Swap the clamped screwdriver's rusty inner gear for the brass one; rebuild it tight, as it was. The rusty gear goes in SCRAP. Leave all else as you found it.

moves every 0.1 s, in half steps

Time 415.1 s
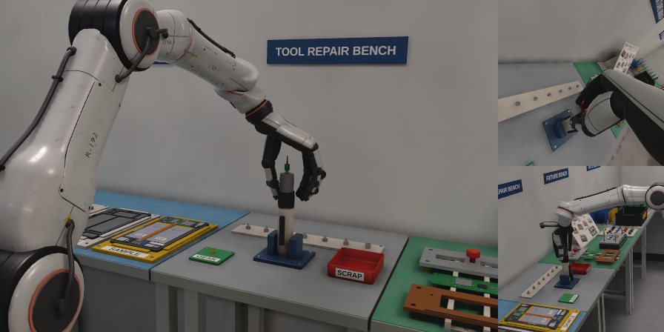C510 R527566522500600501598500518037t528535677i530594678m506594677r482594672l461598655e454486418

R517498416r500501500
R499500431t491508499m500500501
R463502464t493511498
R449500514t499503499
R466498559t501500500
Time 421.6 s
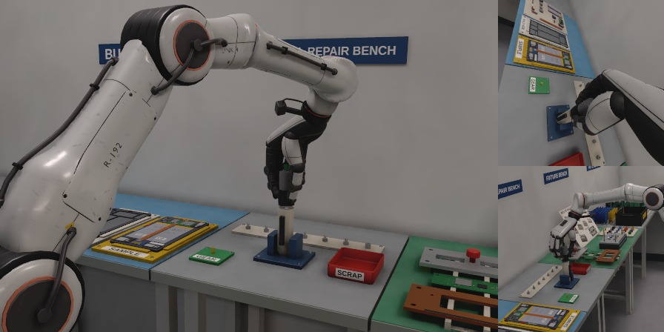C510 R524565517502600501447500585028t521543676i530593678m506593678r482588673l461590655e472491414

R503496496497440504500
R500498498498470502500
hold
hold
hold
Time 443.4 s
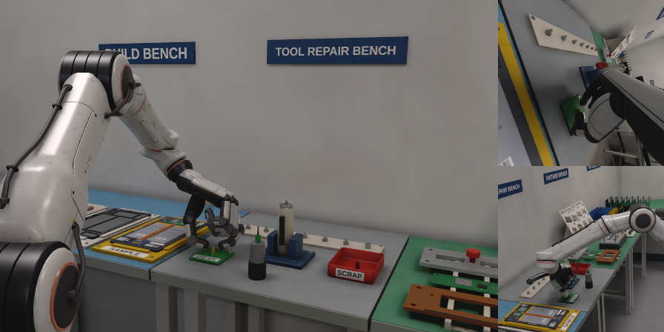C510 R482601519502592460600500506007t524545655i526585656m509561605r486557594l470555585e440504441

Rt500503500i500495500
Rt500504500i500495500
Rt500504500i500495500
Rt500504500i501495500
Rt500504500i501495500
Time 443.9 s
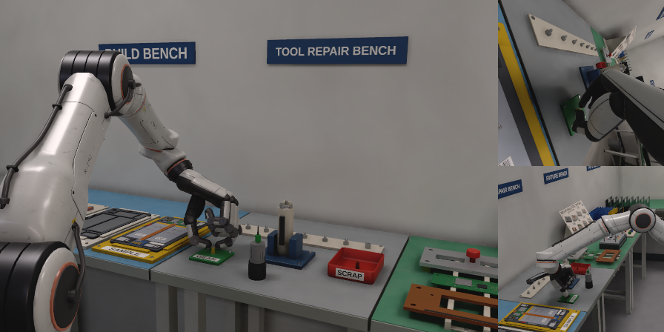C510 R482601519502592460600500506000t524550655i526577657m509561605r486557594l470555585e440504441

Rt500504500i501496500
Rt500504500i500497500
Rt500504500
Rt500501499i500498499r500500499
Rt501503498i501496498m500500496r500500496l500501497
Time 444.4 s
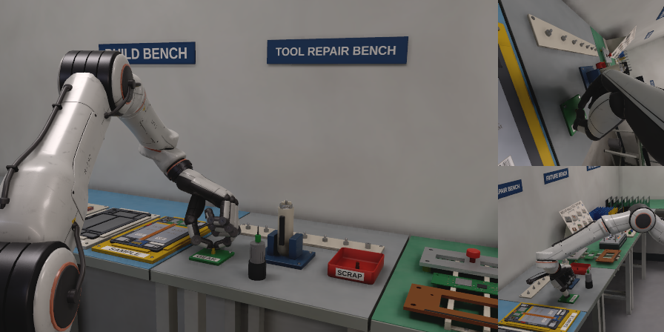C510 R482601519502592460600500506000t524553655i527575657m509561605r486557594l470555585e440504441

Ri501496497m500499495l501500496
Rt501504498i501495498m500500495r500500496l501501496
R500496498m500500495r500500496l501501496
R500492498m500500495r500500496
R502484498m500500496r500501496l500501497
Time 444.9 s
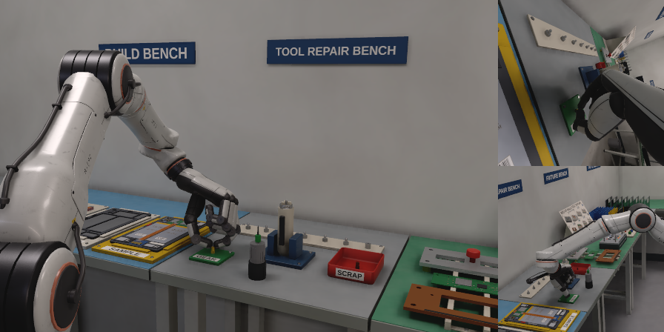C510 R482600519502591460600500506000t524553655i527574657m509561596r486557587l470557578e440504441

R502478498m500500496r500501496l500501497
R500472498
R501462496m500501497r499501497l500501498
R507440497
R514418498
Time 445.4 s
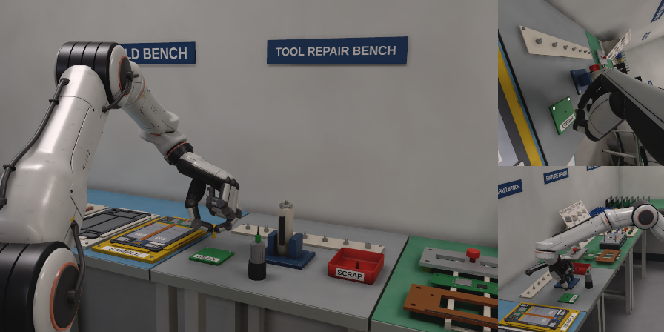C510 R483589519503592460600500506000t524553655i527574657m510562592r486558582l469559574e440501438

R529404498498502500500m500501500r500502499
R545402499496502501500
R565410498496502501500
R582420497496502499500
R596444495496502499500
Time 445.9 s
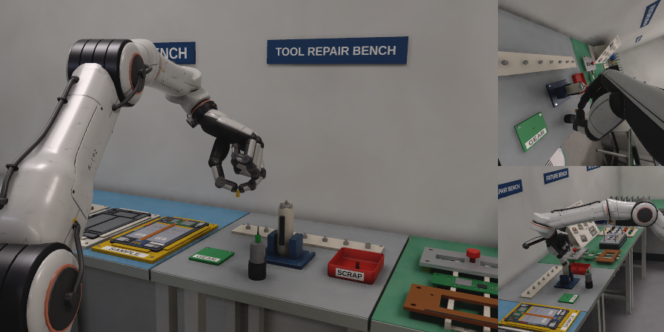C510 R499564518502591458600500504000t524553655i527574657m510563592r486560582l469559574e445500437

R608470495496502499500
R610490495496502499500
R602502496496502499500
R574516495
R541526496
